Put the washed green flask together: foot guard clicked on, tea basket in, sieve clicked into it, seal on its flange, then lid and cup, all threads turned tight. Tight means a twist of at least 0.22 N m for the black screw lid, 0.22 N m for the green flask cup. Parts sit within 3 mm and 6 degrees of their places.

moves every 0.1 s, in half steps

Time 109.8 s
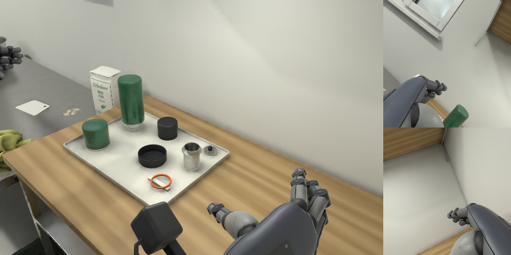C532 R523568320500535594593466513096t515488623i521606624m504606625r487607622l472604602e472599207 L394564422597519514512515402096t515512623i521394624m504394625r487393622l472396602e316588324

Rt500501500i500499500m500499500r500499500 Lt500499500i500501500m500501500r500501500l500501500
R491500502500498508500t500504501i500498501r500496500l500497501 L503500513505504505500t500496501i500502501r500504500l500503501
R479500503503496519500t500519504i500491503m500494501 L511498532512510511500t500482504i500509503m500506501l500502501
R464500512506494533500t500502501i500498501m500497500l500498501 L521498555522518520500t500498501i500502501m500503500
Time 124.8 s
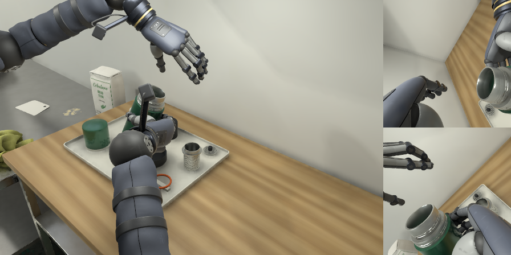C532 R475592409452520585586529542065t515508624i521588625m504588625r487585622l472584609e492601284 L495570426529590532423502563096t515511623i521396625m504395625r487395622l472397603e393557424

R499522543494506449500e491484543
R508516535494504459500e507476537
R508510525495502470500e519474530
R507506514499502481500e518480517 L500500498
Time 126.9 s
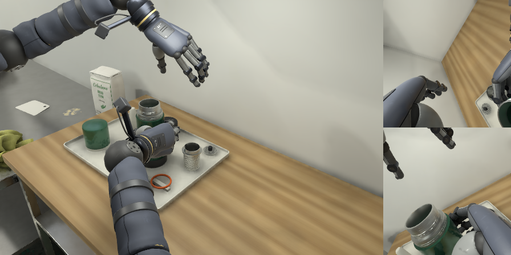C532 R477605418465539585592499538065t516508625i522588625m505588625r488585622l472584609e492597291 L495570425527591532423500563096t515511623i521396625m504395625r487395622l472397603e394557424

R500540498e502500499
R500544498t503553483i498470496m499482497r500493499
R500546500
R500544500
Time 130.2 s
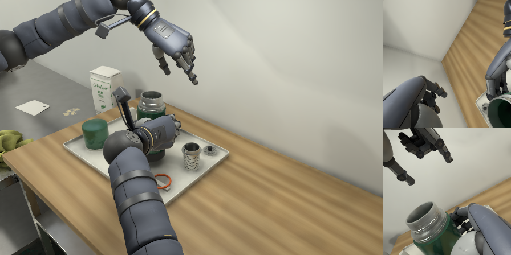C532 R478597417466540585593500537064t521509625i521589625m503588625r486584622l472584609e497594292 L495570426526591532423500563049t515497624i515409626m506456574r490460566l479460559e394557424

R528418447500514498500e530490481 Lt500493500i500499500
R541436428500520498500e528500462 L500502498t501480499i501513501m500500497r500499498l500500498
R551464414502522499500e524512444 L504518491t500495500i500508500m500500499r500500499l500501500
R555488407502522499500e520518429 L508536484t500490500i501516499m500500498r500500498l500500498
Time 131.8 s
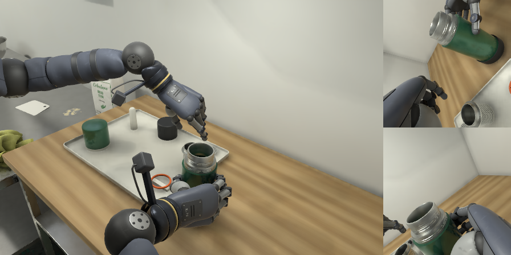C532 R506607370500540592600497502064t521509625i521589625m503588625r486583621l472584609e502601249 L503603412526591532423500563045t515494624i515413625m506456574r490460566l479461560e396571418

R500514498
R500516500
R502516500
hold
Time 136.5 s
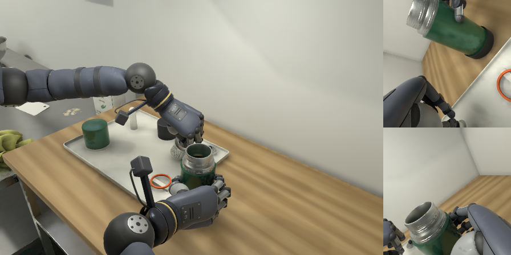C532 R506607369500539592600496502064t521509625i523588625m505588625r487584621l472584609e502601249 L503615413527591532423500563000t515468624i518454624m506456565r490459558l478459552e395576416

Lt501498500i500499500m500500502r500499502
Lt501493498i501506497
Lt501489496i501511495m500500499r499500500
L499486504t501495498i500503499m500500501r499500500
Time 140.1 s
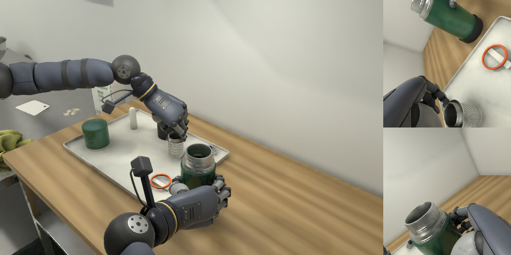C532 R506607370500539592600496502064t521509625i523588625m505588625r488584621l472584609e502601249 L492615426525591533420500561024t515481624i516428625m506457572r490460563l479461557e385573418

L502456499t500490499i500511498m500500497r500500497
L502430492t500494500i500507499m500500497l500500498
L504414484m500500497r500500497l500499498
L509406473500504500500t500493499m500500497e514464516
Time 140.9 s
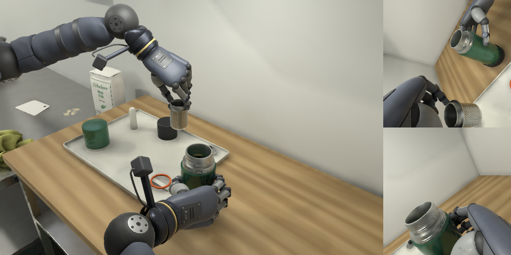C532 R506607370500539592600496502064t521509625i523589625m505588625r488584621l472584609e502601249 L495582413527591532425500566025t515482625i515428625m507457566r490459559l479460553e392562422

L524432421500508500500
L524442415500510500500
L525450411498510501500
L526460407498508501500
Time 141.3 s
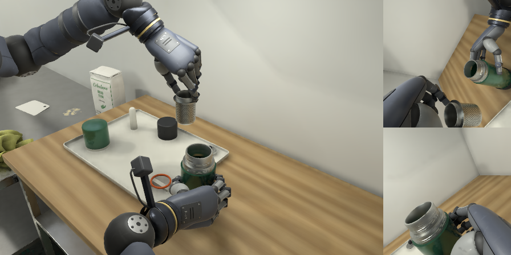C532 R506607370500539592600496502064t521509625i523589625m505588625r488584621l472584609e502601249 L500568395529591530429500571025t515482625i515428625m506456565r490459558l479459553e405559422

L527470404500508500500
L526484407500506500500
L525498420
L517514442
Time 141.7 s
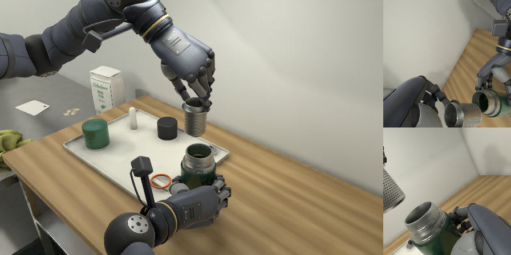C532 R506607370500539592600496502064t521509625i523588625m505588625r488584621l472584609e502601249 L505564376530591528432499573025t515482625i515428625m506456565r490459558l479459553e418558418

L511522466
L506518485
hold
hold
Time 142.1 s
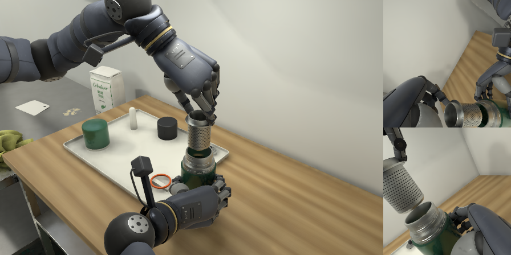C532 R506607370500539592600496502064t521509625i523589625m505588625r488584621l472584609e502601249 L506567371530591528432500573025t515482625i515428625m506456565r490459558l479459553e421559416

hold
L503516505
L504532507498500501500
L503544505
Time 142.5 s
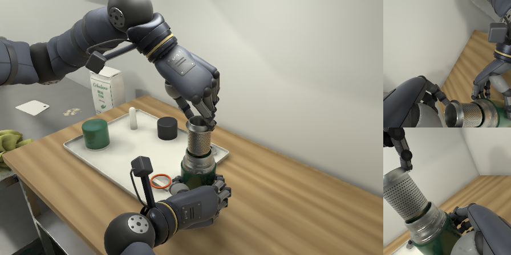C532 R506607370500539592600496502064t521509625i523589625m505588625r488584621l472584609e502601249 L506571371529592527432500573025t515482625i515428625m506456565r490459558l479459553e419561416

L501548502e484518500
L502550500
L502548500
L502540500
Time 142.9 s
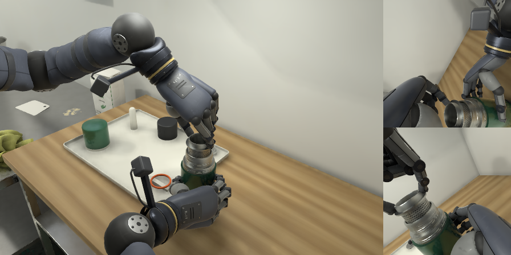C532 R506607370500539592600496502064t521509625i523589625m505588625r488584621l472584609e502601249 L506582371529592527432500573025t515482625i515428625m506456565r490459558l479459553e416566416

L501530502
L501518502
L500512500
Rt499553483r501493500 L502506500
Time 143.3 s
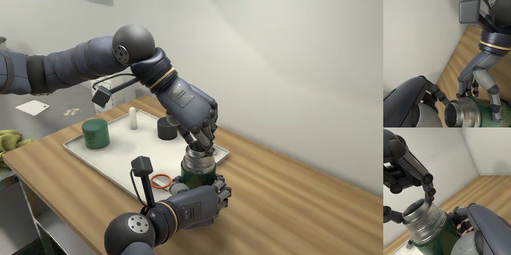C532 R506607370500539592600496502064t521509625i523589625m505588625r488584621l472584609e502601249 L506585371529592527432500573025t515482625i515428625m506456565r490459558l479459553e415568415

hold
Lt501491499i501508499r499499499l500500499
Lt501493499i501507499m500500499
Lt501494499i501506499r500499499
Lt500498500i500502500m500500499r501500500
L501502502500502500500t500501500i500499500m500500501r501501501l500500501
Lt500502500i500498500m500500501r500501501
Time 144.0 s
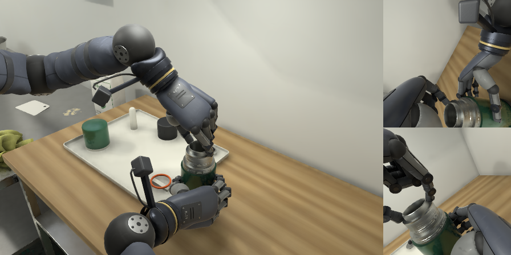C532 R506607370500539592600496502064t521509625i523589625m505588625r488584621l472584609e502601249 L507585371530592527432500574026t515483625i515427626m507456565r491459558l478459553e415568415

L501500502500500500500t500503500i500497500
L502480500t500504500i500496500
L503458503
L505446522t500501500i500497500m500501503r500500502l500500502
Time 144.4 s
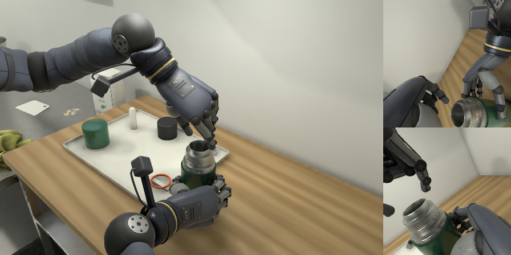C532 R506607369500539592600496502064t521509625i523589625m505588625r488584621l472584609e502601249 L507579372530591527432500574032t515487625i515423626m506456565r490459558l478459553e416566416

L509448546t500499500m500501505
L512478573500498498500m500500506l501502505
L515514588m500500505r500500502l501502503
L515540595502500499500t500499500m500500504l500500502
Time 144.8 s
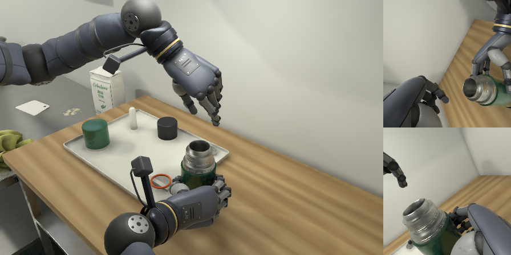C532 R506607370500539592600496502064t521509625i523589625m505588625r488584621l472584609e502601249 L509577388530591528432500573031t515486625i515422626m506457572r490459561l479461557e413563418

L516552593r500500502l500500502
L517558589r500500502
L516560584
L514562582502498499500r500500502
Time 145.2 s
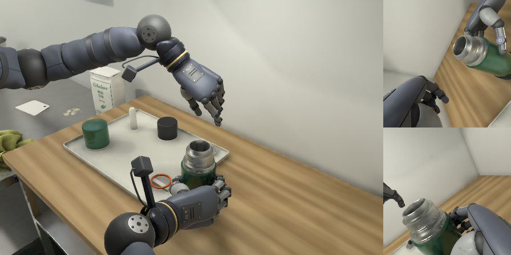C532 R506607370500539592600496502064t521509625i523589625m505588625r488584621l472584609e502601249 L512587404531591528432500573031t515485625i515422626m506457574r490459563l478461559e409566418

L515566580503498497500r500500502
L513570578
L512572573r500501501
L512570565502500499500r500501501
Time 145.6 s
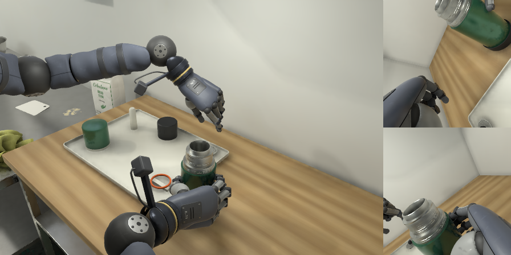C532 R506607370500539592600496502064t521509625i523589625m505588625r488584621l472584609e502601249 L515604423532590530431500573031t515485625i515422626m506457574r490459565l478461559e409569417

L511566554
L507554539
L504540524
L501522511
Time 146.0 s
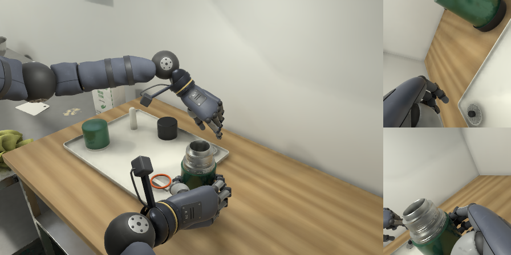C532 R506607370500539592600496502064t521509625i523589625m505588625r488584621l472584609e502601249 L516614430532590530432500573031t515485625i515422626m506457574r490460566l478461559e411572414

hold
hold
L502502500
hold
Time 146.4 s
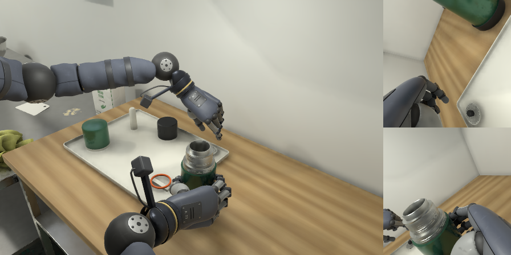C532 R506607370500539592600496502064t521509625i523589625m505588625r488584621l472584609e502601249 L516615430532590530431500573031t515485625i515422626m506457574r490460566l478461559e411573414

Rt500553483 L502506500t500491500i500509500
L502512500t500488500i500513500
L502524500t500488500i500513500
L502532500t500496500i500507500
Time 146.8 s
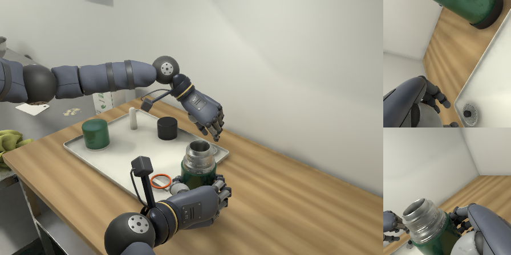C532 R506607370500539592600496502064t521509625i523589625m505588625r488584621l472584609e502601249 L517618430532590530431500573013t515474625i515434626m507457574r490460566l478461559e412573413

L500534500t500496500i500503500
L500532500t500498499i500504499
L502528500t501492498i502509498m500500499r500500499l501500499
L502522500t500498500i500501500m500500501r499500500l501500500
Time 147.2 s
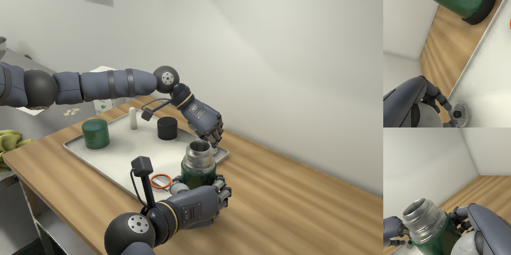C532 R506607370500539592600496502064t521509625i523589625m505588625r488584621l472584609e502601249 L517624430532590530431500573005t515469623i516441625m507457573r490460565l479461559e412576412

L502516500i500498500
L500512500i499495501r500500501
L500512500
L501512502
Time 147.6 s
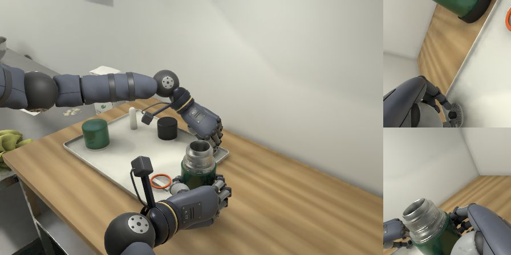C532 R506607370500539592600495502064t521509625i523589625m505588625r488584621l472584609e502601249 L516627430532590530431500573008t515470625i515437625m507457575r490460566l479461559e412577411

L501510502
hold
hold
L501506502500500500500t500494500i500505500
hold
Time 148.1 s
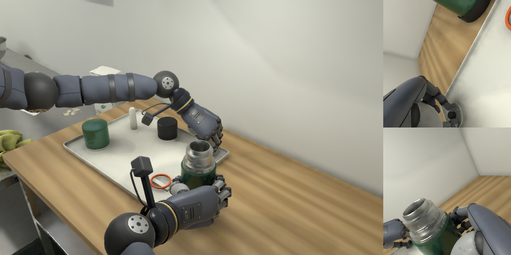C532 R506607369500539592600495502064t521509625i523589625m505588625r488584621l472584609e502601249 L517627430533589530431500573006t514468625i515438626m507457575r490460566l479461559e412577411

Lt501494500i501506500
Lt501499500i501507500
Lt500498499i500502499
Lt501491497i501507497m500500498r500500499
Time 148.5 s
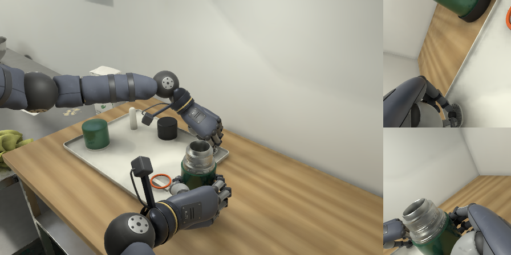C532 R506607369500539592600495502064t521509625i523589625m505588625r488584621l472584609e502601249 L517627430533589530431500573003t515467625i516442626m507457575r490460566l479461559e412577411

L500508502t501484495i502513495m500500497r500500497l500500497
Lt502481493i503517493
L500494500m500500497r500500497
L499472498t502482494m500500497r500500497l501500498
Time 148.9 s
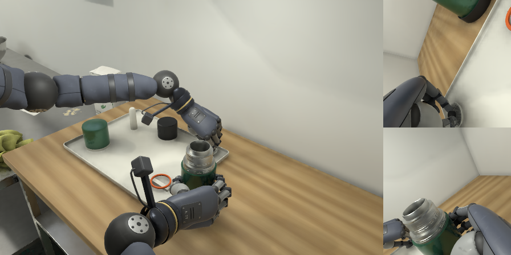C532 R506607370500539592600496502064t521509625i523589625m505588625r488584621l472584609e502601249 L517626430532590530431500573000t515465624i516442625m507456571r490460563l479461556e412577411

L498442491t502485495i503514495m500500497r500500497l501499498
L498420477t501491497i501509497m500500497r500500497l501499498
L495410462t501492498i501507498m500500497r500500497l500500498
L493408447m500500497l500500498
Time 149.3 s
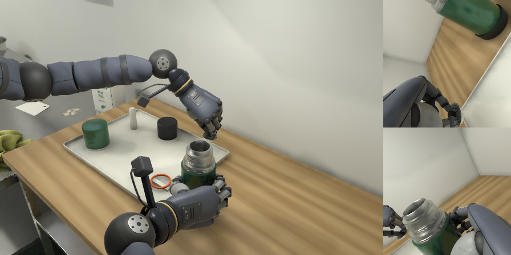C532 R506607370500539592600495502064t521509625i523589625m505588625r488584621l472584609e502601249 L516608424533589531431500573001t514465624i516442625m507456567r491460559l479460554e409572415

L489410437i501509497m500500497r500499498l500500498
L489416431i501508498m500500497
L488420425t502490497i502510497r499499499l500499499
L489424421500500502500t501492498i501508498m500499498r499499499l500499499
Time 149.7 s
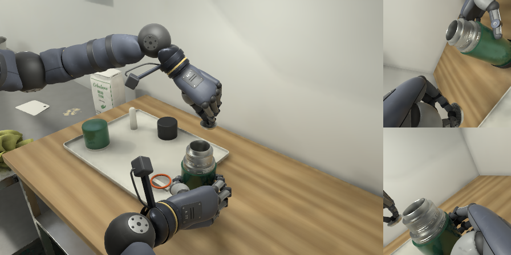C532 R506607370500539592600495502064t521509625i523589625m505588625r488584621l472584609e502601249 L513590408533589531431500573001t515465624i516442626m507456564r490459558l479459552e407567418

L488428418i501508497
L487432414r500499499
L486438410r500498499
L487444406e531478500
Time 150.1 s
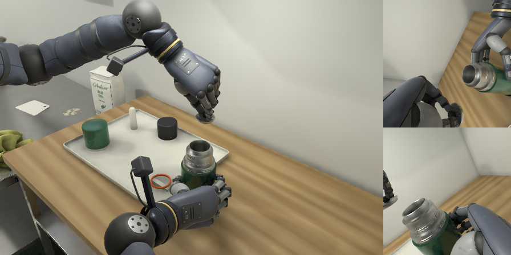C532 R506607370500539592600495502064t521509625i523589625m505588625r488584621l472584609e502601249 L509576389532589531431500573002t515465625i516442625m507455563r490458557l479459551e411563419

L487462406
L485482412
L489506429
L496528460
